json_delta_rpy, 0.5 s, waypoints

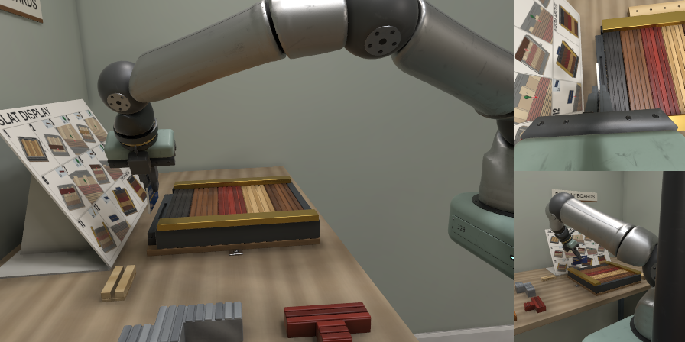R 710 -143 960, -2 -57 -82, -100 3 0, 3. Base. Camera 595 585 1150, -12 -96 -23, -99 13 -3

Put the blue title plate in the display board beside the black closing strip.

{"arm": {"position": {"x": -8.0, "y": -48.9, "z": -9.7}, "rotation": {"roll": -0.1, "pitch": 0.0, "yaw": 0.0}, "grip": 0.00}}
